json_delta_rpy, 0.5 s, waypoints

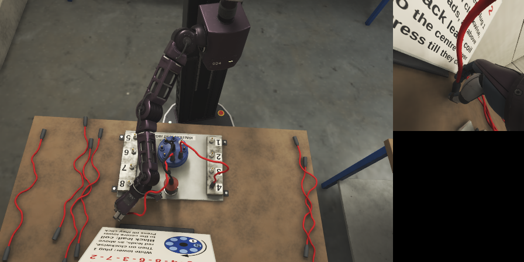R 598 -519 847, 12 -36 -93, 56 -74 36, 34, tips 13 16 105, 20 62 105, 5 62 106, -8 34 55, -18 33 50. Base. Camera 857 -385 2069, -41 18 -90, 24 97 8

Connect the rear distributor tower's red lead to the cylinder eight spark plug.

{"arm": {"position": {"x": -0.9, "y": -2.3, "z": 1.9}, "grip": 0.24, "thumb": {"thumb_x": 1.5, "thumb_y": 12.0, "thumb_z": 0.0}, "index": {"index_x": -1.5, "index_y": -6.5, "index_z": 0.5}, "middle": {"middle_x": -2.0, "middle_y": -7.0, "middle_z": 1.0}, "ring": {"ring_x": 0.0, "ring_y": 0.1, "ring_z": -0.6}, "little": {"little_x": 0.2, "little_y": 0.0, "little_z": 0.1}}, "base": {"forward": 0.2, "left": 0.1, "turn_left": 0.0}}
